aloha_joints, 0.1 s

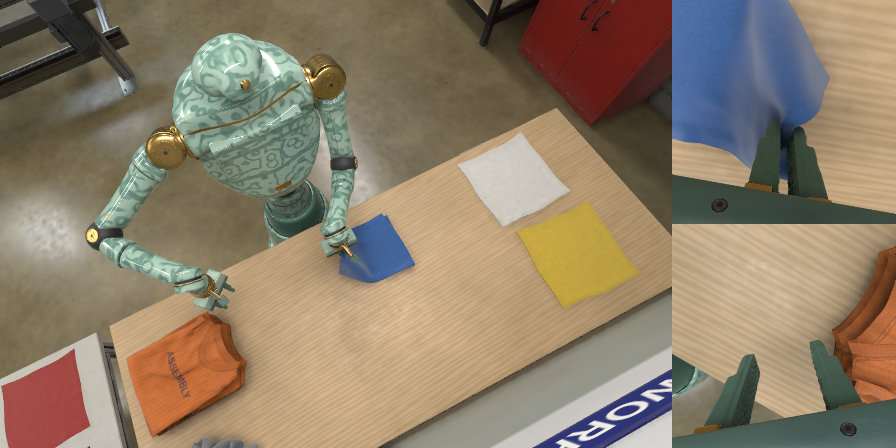R joints 42 67 -52 116 98 -94 26, 401 -319 1002, 13 12 -98, 70 -71 1, 46. L joints 22 -1 -29 96 67 -148 91, 404 83 913, 1 2 -100, -1 -100 -2, 8. Torso joints 443. Base. Camera 795 1 2189, -36 8 -93, 43 90 -9
[0.382, -0.025, -0.511, 1.669, 1.176, -2.590, 1.590, 0.07, 0.742, 1.168, -0.911, 2.024, 1.707, -1.640, 0.462, 0.41, 0.443, 0.000, 0.000, 0.000]

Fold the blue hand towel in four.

[0.365, 0.001, -0.443, 1.734, 1.278, -2.639, 1.593, 0.04, 0.741, 1.167, -0.912, 2.024, 1.706, -1.640, 0.463, 0.41, 0.443, 0.000, 0.000, 0.000]
